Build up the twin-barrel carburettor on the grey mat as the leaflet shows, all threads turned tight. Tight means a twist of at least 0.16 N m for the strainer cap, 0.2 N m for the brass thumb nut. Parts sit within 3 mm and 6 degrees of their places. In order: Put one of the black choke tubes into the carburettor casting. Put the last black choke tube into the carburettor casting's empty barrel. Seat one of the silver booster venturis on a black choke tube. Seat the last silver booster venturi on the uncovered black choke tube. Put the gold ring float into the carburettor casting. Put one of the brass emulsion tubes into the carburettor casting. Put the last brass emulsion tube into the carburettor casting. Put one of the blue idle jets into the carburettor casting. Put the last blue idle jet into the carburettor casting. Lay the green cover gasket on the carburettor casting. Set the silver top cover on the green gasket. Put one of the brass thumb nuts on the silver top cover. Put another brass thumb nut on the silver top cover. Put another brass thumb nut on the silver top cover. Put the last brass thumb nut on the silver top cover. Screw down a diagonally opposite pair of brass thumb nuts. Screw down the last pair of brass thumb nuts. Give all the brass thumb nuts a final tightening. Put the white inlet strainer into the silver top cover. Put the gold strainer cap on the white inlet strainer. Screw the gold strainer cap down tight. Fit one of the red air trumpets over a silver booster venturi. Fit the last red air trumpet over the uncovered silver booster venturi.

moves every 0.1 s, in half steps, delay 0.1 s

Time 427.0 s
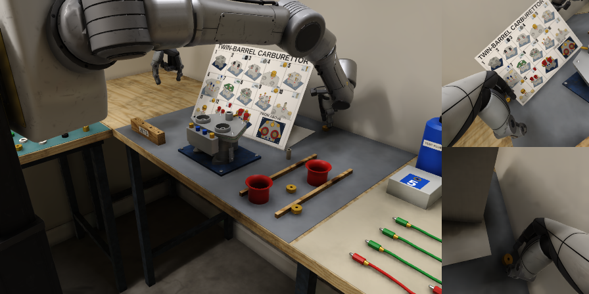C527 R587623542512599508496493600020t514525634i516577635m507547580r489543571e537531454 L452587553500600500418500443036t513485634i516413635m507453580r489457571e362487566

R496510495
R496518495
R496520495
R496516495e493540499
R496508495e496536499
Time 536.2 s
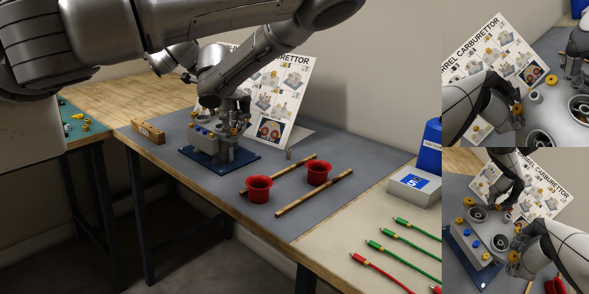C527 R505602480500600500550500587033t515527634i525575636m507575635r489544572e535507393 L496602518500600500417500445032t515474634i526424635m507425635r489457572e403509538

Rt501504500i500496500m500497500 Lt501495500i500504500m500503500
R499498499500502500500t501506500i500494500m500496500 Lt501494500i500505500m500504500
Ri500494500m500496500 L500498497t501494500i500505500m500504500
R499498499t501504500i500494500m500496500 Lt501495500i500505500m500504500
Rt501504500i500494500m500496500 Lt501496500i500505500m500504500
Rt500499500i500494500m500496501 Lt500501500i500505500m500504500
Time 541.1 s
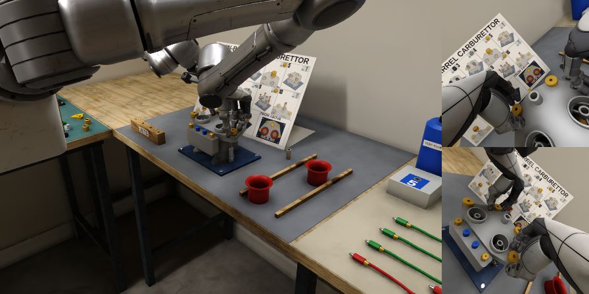C527 R505602480500600500550500586033t515526634i525575636m507575635r489544571e535507393 L496602518501600500417501444032t515474634i526425635m507425636r489457571e402511539

R497500497t501505500i500494500m500495500 Lt501495500i500505500m500506500
Ri500494500m500495500 Lt501495500i500505500
Rt501504500i500494500m500495500 Lt501496500i500505500m500506500
R499498499t501504500i500494500m500495500 Lt501496500i500505500m500506500
Rt501504500i500494500m500498500 Lt500501500i500505500m500501500
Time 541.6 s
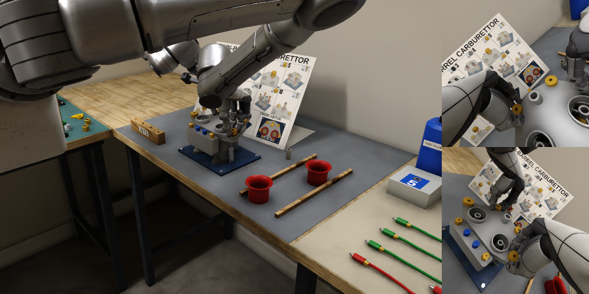C527 R505602480500600500550500586022t515531634i526568636m507569636r489544571e535507393 L496602518500600500417500445021t515469634i526431636m507431636r489457571e402511539

Rt501507498i499495498m500496498 Lt500501500i500506500m500500499
R499498499497504500500t502525491i498488495m499488494r500500498 L499500499501504501500t501491498i499504499m500506498
R497498497499522499500t505539481i497481491m499481490r500500497 L499500499501522501500t503473491i498512495m499515494r500500497e496494501
R499498499500542500500t503531487i497484494m499485493r500500497 L497498497500540500500t504465486i497516493m499518492
R499496499500552500500t503531487i496484494m500484493r500500497e485508539 L497498497499550499500t504466486r500500497
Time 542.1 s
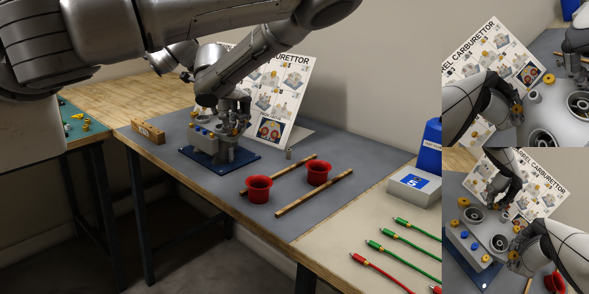C527 R505602480500600500560500580014t516535633i527565635m506567635r489544569e535507395 L496602518499600500411499454015t516467634i526436635m507434635r489457570e402510539

R499496499500554500500t504535484i496482493m500482492r500500497 L499498499499554499500t504463483i497518492m499519490r500500497
R499498499500554497500t505539481i496480492m500480491r500500497e479506545 L499496499500554500500t505460480i496520491m499521489r500500497e500472497
R499498496499554499500t505543477i495479490m498477488r500500497 L499498499500554500500t505457477i496520490m500524487r500500497
R500498494499554499500t505542478i495481491r500501497 L499498501500554500500t505458478i496519492r500499497
R502498493499550499500t505541478i496480491m495474486r500501497e481508535 L501496504500550500500t505459478i496514494m502526486r500499497
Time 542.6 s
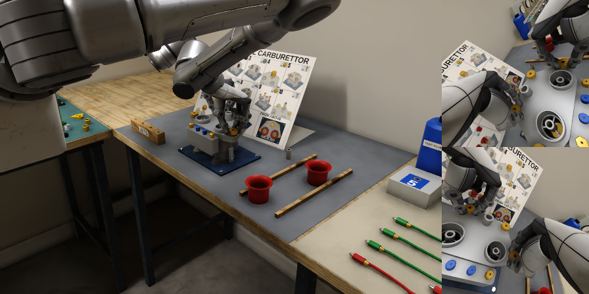C527 R505602481500600500591500542014t516536633i524563635m512569636r489544564e530509406 L496602517499600500400499502009t516463633i527442633m502433636r489457565e399504539

R502498490499532499500t505541478 L503496506501532499500t504460479i496510495m504527485r500499497
Rt505539479i497481491m495474487r500501498 Lt505460478i496512494m503525487
R506500483497504500500t505540478i498481491m499470486 Lt505461478r500499498
Rt505541478r500501499 Lt505461478
Rt503529486i499486494m497478491 L505496511t503470486i498507496m495521490
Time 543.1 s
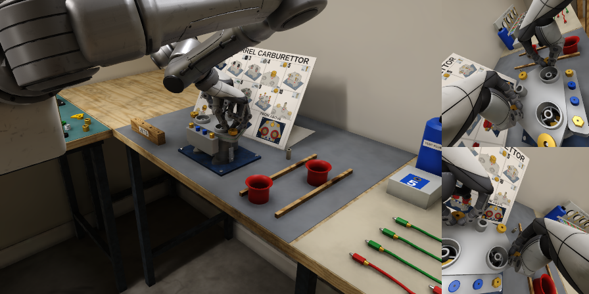C527 R504601482500600501597499525006t517542632i523557633m506572637r489545561e527510412 L495602516500600499402500522006t517461632i524447631m512431636r489455561e402499536

Rt500508497i500498499m503489496 Lt501490497i500501499m497508497r500500501
Rt499496501i499502501m505500499r500499500 L505496511501500501500t500501500i501498500m499499500r500501501
R506512483497502500500i499503501m502500499 Lt500501500i501498501m500499500
Rt499495501i500504501m501500499 Li500498501m499499500
Rt499495501m501500499 Lt500499499m499500500
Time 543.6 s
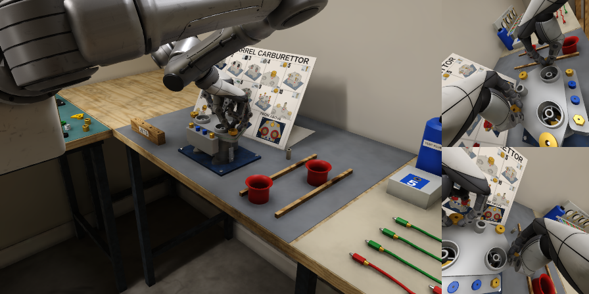C527 R504600482500600501597499524006t518543631i524558633m510573637r489545561e527510411 L495602516500600499403500523012t516465633i526444632m510429637r489455562e403498536

Rt499492501i500507501m501502499 Lt500501500i500497500m499498500
Rt497485503i500513502m499505499r500499503 Lt499506500i501490501m499495499r500500503
R506510486t497482503i499518503m498506499r500499506 L506498506503494500500t498509501i501483502m498493499r500501506
R504506490t498486502i499518502m497503499r500500507 L504498504501480501500t499508501i499481502m498497499r500501506
R500498494t499496501i500509501m498499500r500499506 L500498497500462500500t499504501i498489502m499501500r500501506
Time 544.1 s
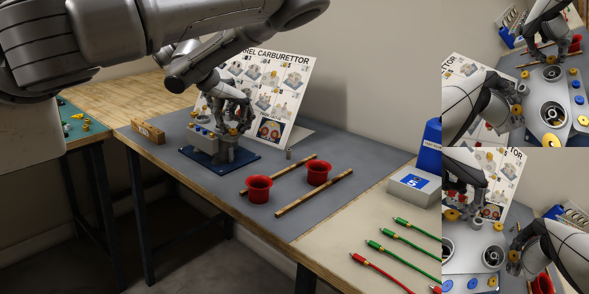C527 R505602480500600500597499523030t515529634i525571635m509578635r489544564e527510411 L496602517500600500402500521026t515471633i527433634m508423636r489456565e403498536

R497494497t500502500i501500500m499497500r500500505 L497496497500446500500i499498501r500500504
Ri501496500m499497500 L496496498501434499500t500499500i500503500m500502500e486552514
Ri501496500 L499496499501430499500
L501498499501434499500i500501500
R499498501497500500500 L504498490503446500500
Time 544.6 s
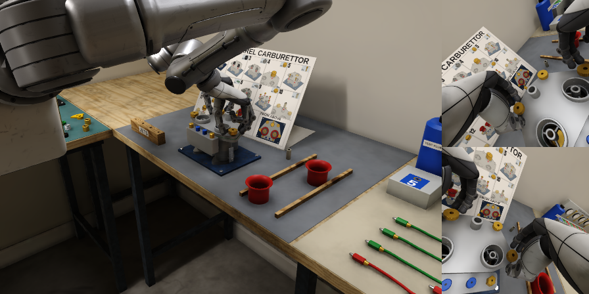C527 R505601480499600502597500525034t515526634i525576636m507576635r489544571e528510410 L496601518501600497406500467033t515474634i525425635m507425636r489457571e397510540

L503500492507458504500
L500500494508476503500
hold
hold
hold
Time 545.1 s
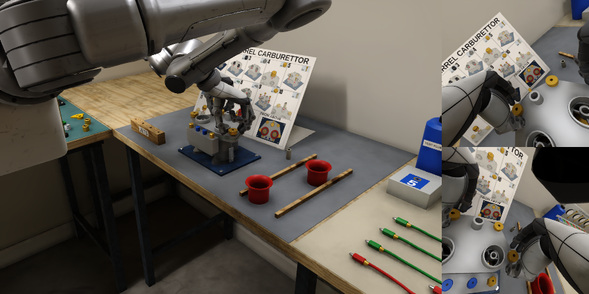C527 R505602480500600500597500524034t515526634i525575636m507576635r489544571e527510411 L496602518500600500417500444033t515474634i525425635m507425636r489457571e401513539

hold
hold
R500498497
hold
R499498496
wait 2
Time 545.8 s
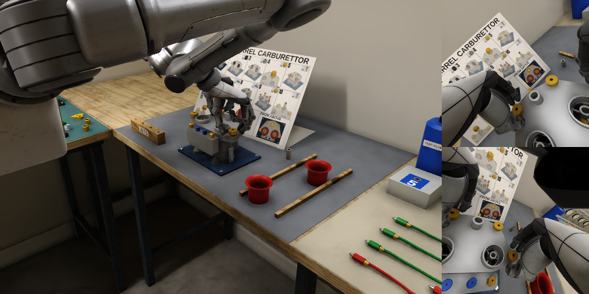C527 R505601480500600499597500524034t515526634i525575636m507576635r489544571e527510411 L496602518500600500417500444033t515474634i525425635m507425636r489457571e402513539

hold
Lt501497500i500503500m500504500
L499498499500502500500t501495500i500505500m500506500
Li500505500m500506500
Lt501496500i500505500m500506500
Lt501496500i500505500m500506500
Li500505500m500506500
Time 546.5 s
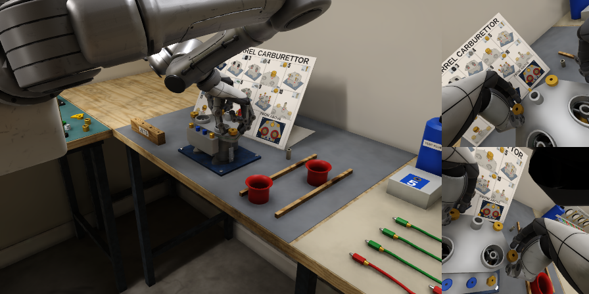C527 R505601480500600499597500524034t515526634i525575636m507576635r489544571e527510411 L496602518500600500416500445022t515469634i525430635m507432636r489457571e401513539

Lt500501500i500505500m500501499
L499498496500504500500t501491498i499504499m499506497e506496497
L499498496500522500500t503473490i498511495m499514493r500500498e491492503
L497498497500540500500t505458480i497519491m498522489r500500497
L497498497500550500500t504464484i498517493m499519491r500500497
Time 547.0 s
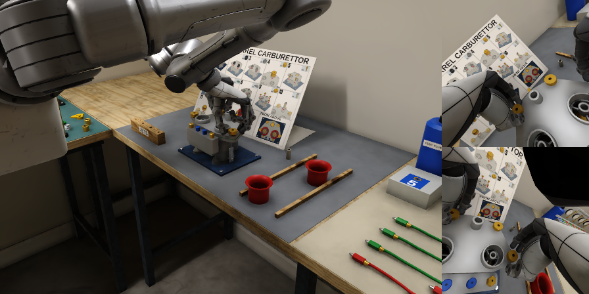C527 R505602480500600499597500524034t515526634i525575636m507576635r489544571e527510411 L496602518500600500413500451016t516467634i525435635m507434636r489457570e401512539

L497498500499556496500t504464484i497517493r500500497e480484505
L499496501497560491500t505462481i496518492m505518490r500500497
L499498499499560493500t506457477i495520491m501522487r500500497
L500498492499558496500t506458478i495523491r500499497
R500498494 L500496486497554497500t506458478i495525490m496519490r500499497
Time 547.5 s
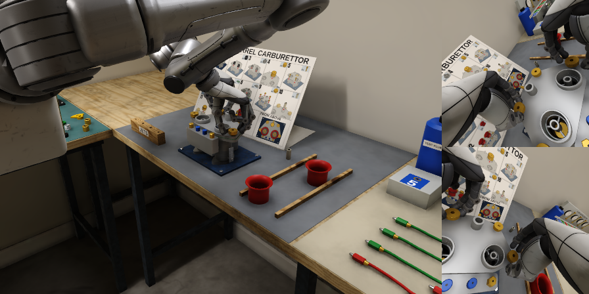C527 R505602480501600499597499524034t515526634i525575636m507576635r489544571e527510411 L496602519498600501400498496013t516465633i526432635m509438634r489456565e398505539

L500494486499534499500t506459478i496527489m499513493r500499497
Lt506460478i496528488
Lt506459478r500499498
Lt505459478i504525490m500511493
Rt500498500i500502500m500502500 Lt503469487i504521493m501509495
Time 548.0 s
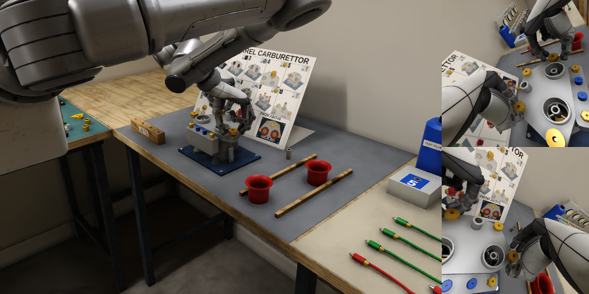C527 R505602480500600499597500524034t515526634i525575636m507576635r489544571e528510411 L496602520500600500402500521009t516463633i517431635m505445632r489455561e402498536

Lt501489496i500507498m500501499r500500501
R500494494m500501500 L500496483500502500500t500501500i495501499m500491505r500501501
R500478497501492499500 Lt500501500
R501462501501482499500 Lt500501500i499501500m500490506
R505458509500466500500 Lt500501500i499501500
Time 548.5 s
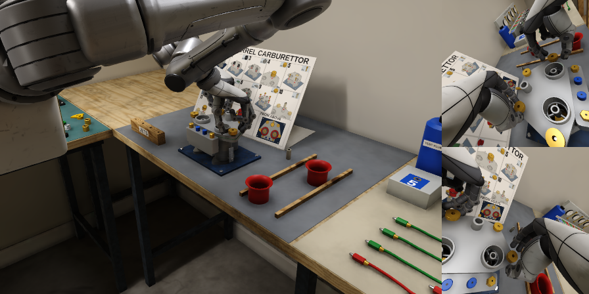C527 R505600480500600500597500526037t514524634i525577636m507577635r489544571e528509410 L496602520500600501402500522008t516465633i519428636m505453626r489455561e402497536

R509464519499452501500e512472469 Lt500503499i499498499m499485506
R512470524501446501500e514476465 Lt499507500i500494499m500475508r500501503
R514472529501444501500e514480465 L502496484t499509500i501489499m500467508r500501506
R515478530501444501500e512488469 L503480486499492499500t499506501i504493500m502461510r500501506
R516484531501444501500 L505462485499480499500i505498500m503459509r500500506
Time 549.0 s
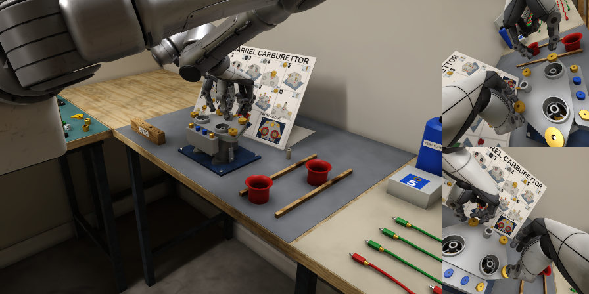C527 R507591486500600499577500564037t514524634i525577636m507577635r489544571e531501402 L495602520499600501402499521021t515472633i519422635m505446627r489456565e402497536

R519492534501444501500 L493464490499462501500i504502501m502487503
R513500537501444501500 L482468493500450500500i503503501m500508500r500500503e467518515
R511514534503444500500 L472478494500444500500i502503500m499514499e471524514
R509526527503444500500 L469484494500442500500i501503500e480524511
R508536517501444501500 L466494491500442500500e494522506
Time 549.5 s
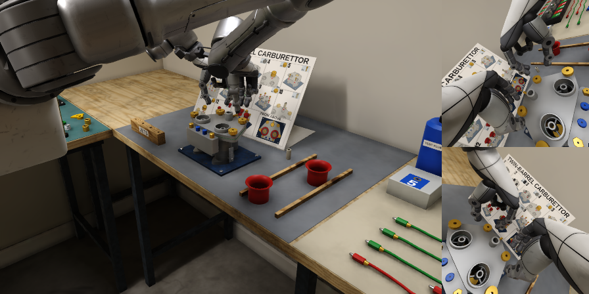C527 R511590496500600499535501594037t514524634i525577636m507577635r489544571e533500397 L493593517500600500401500485038t514475634i525421636m507420636r489457571e394500539

R505538509501448501500 L466500488501442501500i500502500
R503540503501460501500 L466504488501442501500m500501500
R500538497501476501500 L466506488501442501500
R499522496500490500500 L468510489501444501500e533512494
L468514489501444501500e538510491
